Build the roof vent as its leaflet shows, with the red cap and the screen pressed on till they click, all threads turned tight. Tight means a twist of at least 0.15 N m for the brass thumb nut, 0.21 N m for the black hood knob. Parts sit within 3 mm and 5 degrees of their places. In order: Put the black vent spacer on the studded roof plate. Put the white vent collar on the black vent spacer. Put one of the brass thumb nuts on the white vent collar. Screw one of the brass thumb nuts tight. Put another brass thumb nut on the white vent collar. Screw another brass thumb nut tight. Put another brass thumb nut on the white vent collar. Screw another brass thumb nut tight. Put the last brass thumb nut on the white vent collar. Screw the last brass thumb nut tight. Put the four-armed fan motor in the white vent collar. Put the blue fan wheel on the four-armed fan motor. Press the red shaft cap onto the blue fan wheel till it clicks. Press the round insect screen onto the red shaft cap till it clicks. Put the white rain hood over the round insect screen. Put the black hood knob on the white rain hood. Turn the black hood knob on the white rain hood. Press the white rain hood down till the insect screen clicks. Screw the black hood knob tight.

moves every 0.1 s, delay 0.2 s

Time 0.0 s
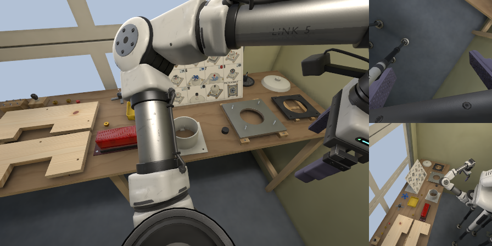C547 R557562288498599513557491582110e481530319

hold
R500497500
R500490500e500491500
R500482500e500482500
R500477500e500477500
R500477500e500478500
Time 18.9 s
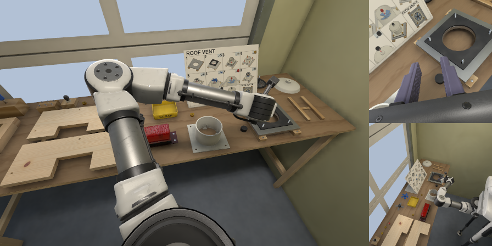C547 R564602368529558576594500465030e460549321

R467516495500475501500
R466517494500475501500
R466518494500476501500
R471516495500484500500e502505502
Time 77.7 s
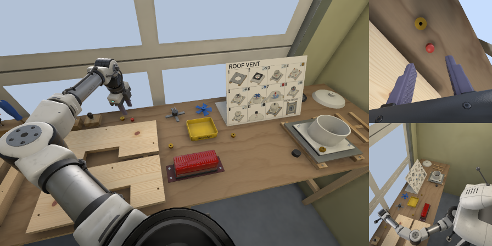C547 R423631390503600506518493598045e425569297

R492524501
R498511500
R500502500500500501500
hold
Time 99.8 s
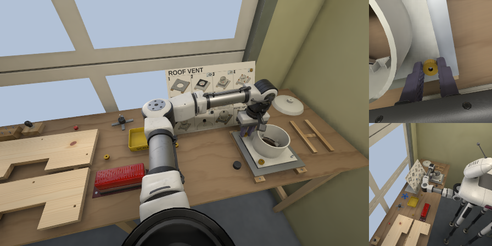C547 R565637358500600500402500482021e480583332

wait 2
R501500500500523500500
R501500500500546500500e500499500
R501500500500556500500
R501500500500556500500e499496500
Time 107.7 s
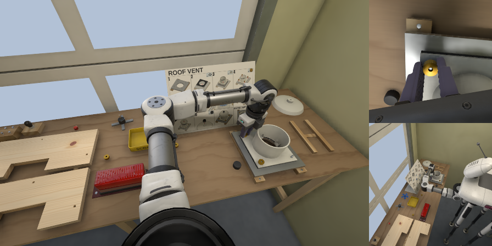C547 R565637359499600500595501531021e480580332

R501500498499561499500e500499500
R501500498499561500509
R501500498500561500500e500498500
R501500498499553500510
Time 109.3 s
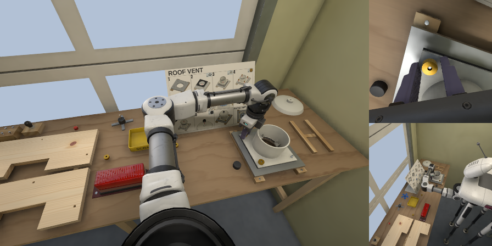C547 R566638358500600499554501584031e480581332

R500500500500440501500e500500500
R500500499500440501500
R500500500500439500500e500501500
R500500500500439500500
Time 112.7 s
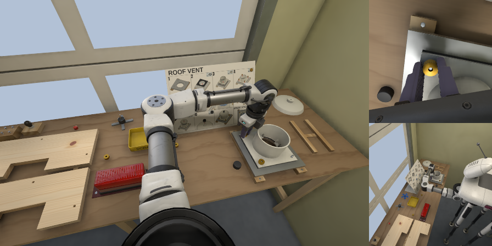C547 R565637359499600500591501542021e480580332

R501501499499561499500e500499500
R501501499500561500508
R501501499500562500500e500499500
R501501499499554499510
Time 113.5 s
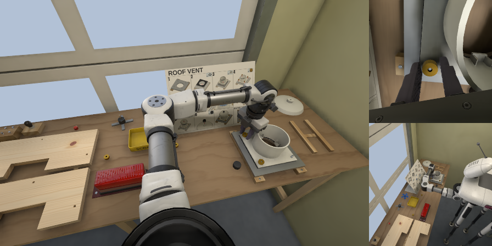C547 R566638358499600500563500422031e480579332

R500500500500439500500
R500500500500440500500e500501500
R500500500500440501500
R500500500500439501500
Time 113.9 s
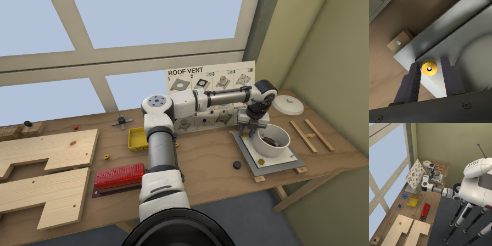C547 R566637358500600499600500499031e479580332

R500500500500439500500e500502500
R499500500500439500500
R499500500500440501500e500500500
R500500500500440501500
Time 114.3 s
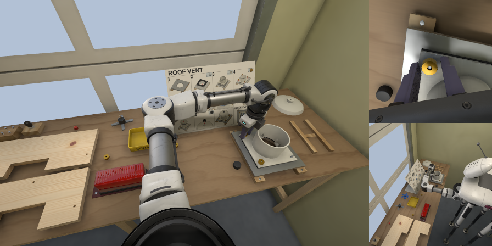C547 R566637358500600500564500577031e479581332

R501500500500439500500e500501500
R500500500500439500500
R500500500500440500500e500500500
R500501500500440500500
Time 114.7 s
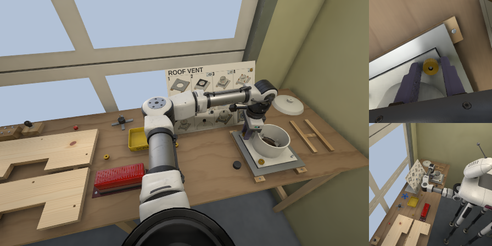C547 R566637358500600500481500598031e480581332

R500500500500439501500
R500500500500439501500e501502500
R500500500500439500500
R500500500500440500500e500501500
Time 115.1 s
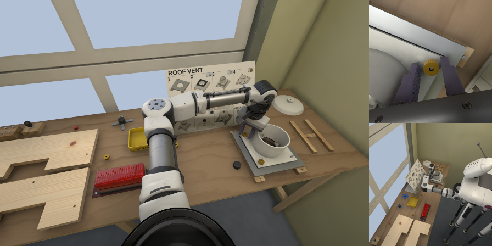C547 R566638358500600500412500547031e480583332

R500500500500440500500
R500500500500439500484
R500500500500439500500e501503500
R500500500500444500500
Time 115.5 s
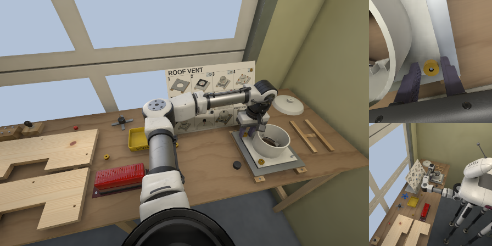C547 R566637358500600500408500462031e480584332

R500500500500464500500
hold
hold
R500500500500500500500
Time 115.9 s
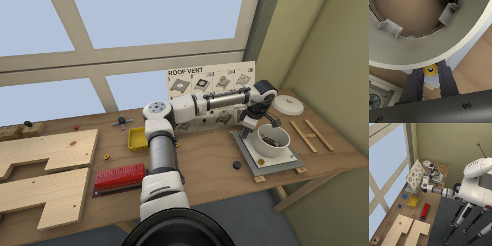C547 R566637358500600500450500414021e480585332

R500500500500500500492
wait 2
R500500500500525500500
R500501500500549500500e499495500
R500501500500560500500
R500501500500560500500e501494501
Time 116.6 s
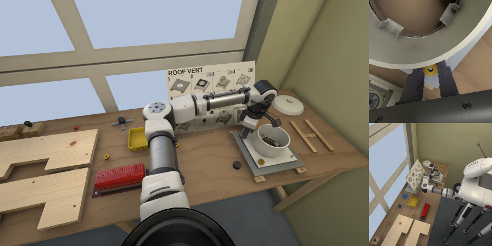C547 R566637358500600500431500428021e480585332

R501501500500560500500
R501501500500561500500e499496500
R501501500500561500500
R501501500500561500500e500498500
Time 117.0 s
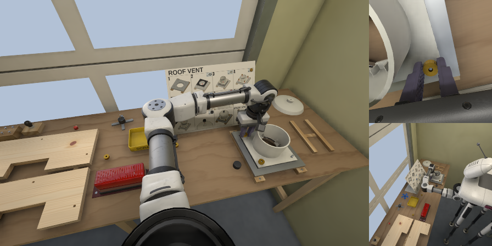C547 R565637358500600500400500507021e480582332

R501501500500561499500
R501501500500561499500e499497500
R502501500500560500500
R502501500499560500500e500496500
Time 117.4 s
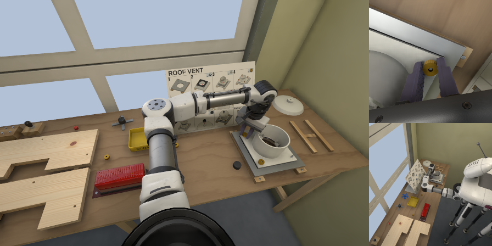C547 R565638358500600500443500582021e479582332

R502501500499561499500
R502501499500561499500e499497500
R502501499500561499500
R500500500500495500500
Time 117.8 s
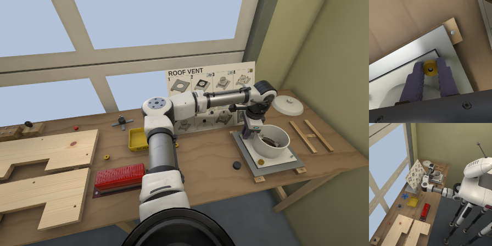C547 R565638359500600500526501596021e480581332

hold
hold
hold
hold
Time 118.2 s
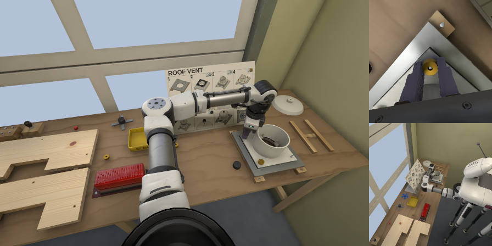C547 R565638358500600500533500594021e479582332

R500500500500503500500e499495500
R500500500500506500510e499495500
R499500500500506500500
hold
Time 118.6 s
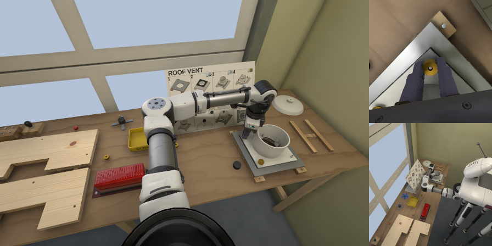C547 R565638358500600500537500593021e479581332

hold
R500500500
hold
hold
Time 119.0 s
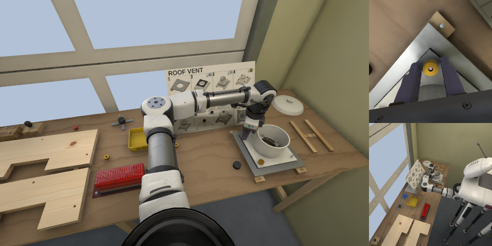C547 R565638358500600500539500592031e479581332

hold
R500481500
R500460500
R498445500501500500500
R491444499502500501514e495469498
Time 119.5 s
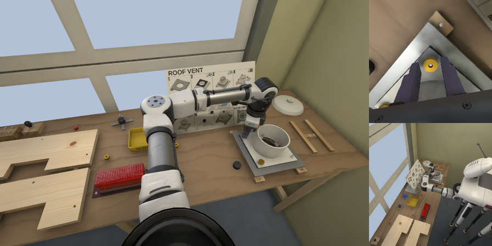C547 R565630358500600500539500592031e479577332

R471462498506500501500e472476492
R450484495511500501500e448487484
R438500494512501500500e437498477
R436505493513501501500e436500471
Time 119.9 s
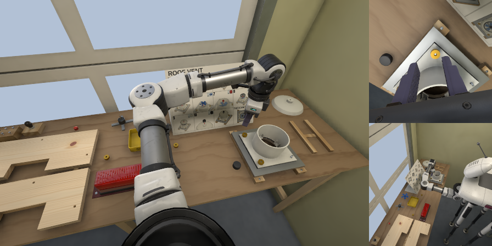C547 R554614357499600509539492592045e468568329

R436507493513500501500e438501465
R437506493513500501500
R436506493513500501500
R436507493513501501500
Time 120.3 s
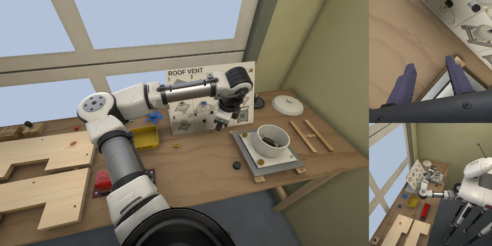C547 R527616354498596529540474588045e441569314

R437507493512501501500e448510439
R437506493510500501500e453508433
R437506492506500501500
R436507490501500501500
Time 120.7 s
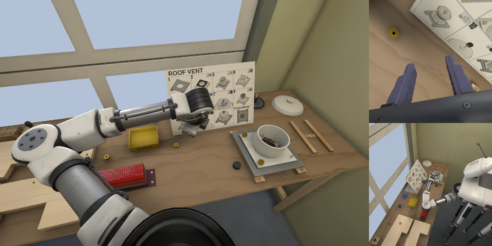C547 R500619351497589545541460582045e419574288

R436508489495500500500
R436508488491500500500
R437508488489500500500
R437508488487500499500e494496461
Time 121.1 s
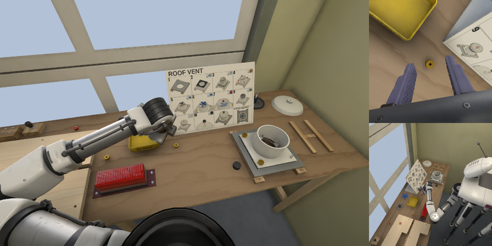C547 R472622346497591541542464583045e409578261

R437509487487500499500e497494468
R436508487487500500500
R436508487487500500500
R437509487487500500500
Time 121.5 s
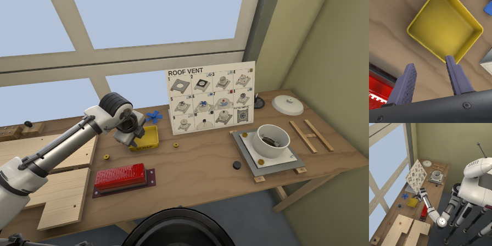C547 R446625340499597523541479589045e407576246

R440515487487500500500e499497495
R446522488488501500500e499499501
R465529492491501500500
R484531496495500500500
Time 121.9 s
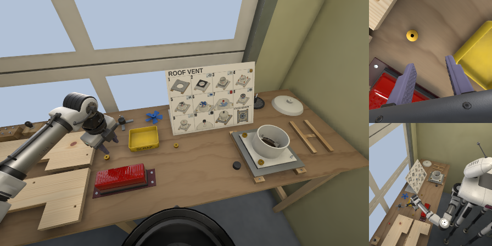C547 R420632335500600505542496591045e407576243

R495521499498500501500
hold
hold
hold
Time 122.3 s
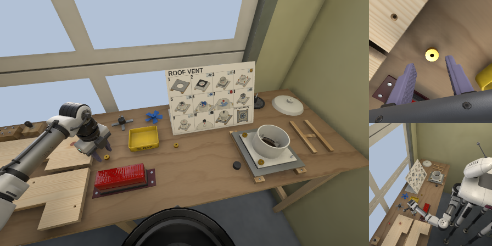C547 R416641333500600500542500591045e407580244

hold
R499508503
R498517505
R498519504e500505504
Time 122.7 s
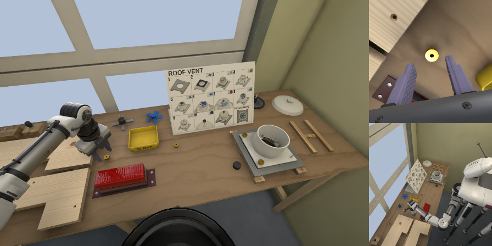C547 R416642334500600500542500591045e407580244

R499515501e500503501
R500508500
hold
hold
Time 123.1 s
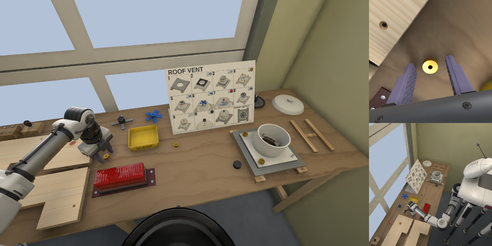C547 R415647335500600500542500591045e407582245

R500500500500500500469
hold
hold
hold
hold
